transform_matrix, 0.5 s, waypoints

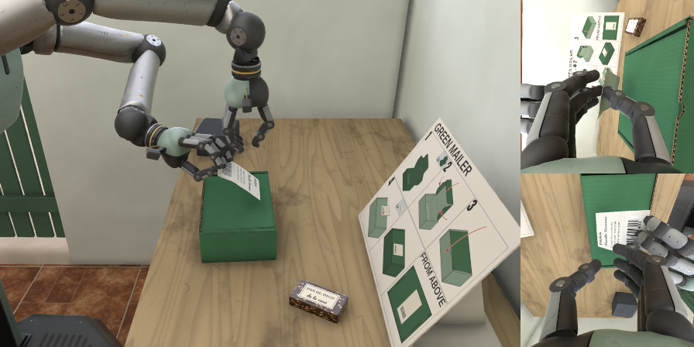R 652 29 1000, 0 1 -100, -99 -14 0, 17, tips 0 -18 145, 23 17 147, 0 17 147, -23 17 147. L 590 -8 949, 88 -40 -26, -30 -5 -95, 0, tips 0 1 141, 23 -20 147, 0 -12 144, -23 -20 146. Base. Camera 717 -919 1465, -3 87 -50, 100 4 0
right matrix: 0.141 -0.990 -0.002 0.652 -0.990 -0.141 0.010 0.029 -0.010 0.001 -1.000 1.000; gripper: 0.017; thumb: 0.000 -0.018 0.145; index: 0.023 0.017 0.147; middle: 0.000 0.017 0.147; ring: -0.023 0.017 0.147
left matrix: -0.366 -0.298 0.882 0.590 -0.917 -0.048 -0.397 -0.008 0.160 -0.953 -0.255 0.949; gripper: 0.000; thumb: 0.000 0.001 0.141; index: 0.023 -0.020 0.147; middle: 0.000 -0.012 0.144; ring: -0.023 -0.020 0.146
base: 0.000 0.000 0.000

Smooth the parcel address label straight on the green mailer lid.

right matrix: 0.137 -0.990 0.011 0.654 -0.990 -0.137 0.012 0.026 -0.010 -0.012 -1.000 0.998; gripper: 0.018; index: 0.023 0.017 0.146; middle: 0.000 0.018 0.147; ring: -0.023 0.017 0.146
left matrix: -0.362 -0.304 0.881 0.590 -0.916 -0.059 -0.397 -0.010 0.173 -0.951 -0.257 0.948; thumb: 0.000 -0.008 0.136; middle: 0.000 -0.002 0.141; ring: -0.023 -0.021 0.146
